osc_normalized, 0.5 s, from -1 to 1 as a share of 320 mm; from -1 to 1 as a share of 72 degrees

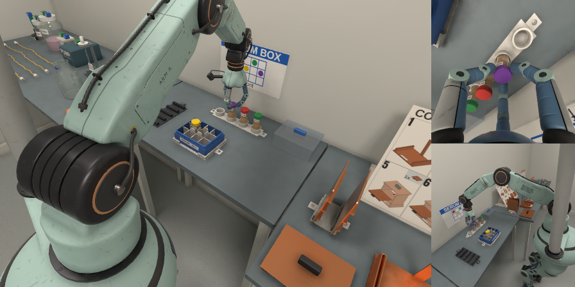R 568 263 82, 0 0 -100, 94 34 0, 29, tips 0 -22 147, 19 11 147, -20 12 147. Base. Camera -40 -302 601, 51 55 -67, 75 -66 3

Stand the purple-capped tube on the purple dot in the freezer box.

[0.000, 0.000, 0.078, 0.000, 0.000, 0.000, 0.84, 0.000, 0.021, -0.012, -0.030, -0.017, -0.020, 0.028, -0.017, -0.017, 0.000, 0.000, 0.000]
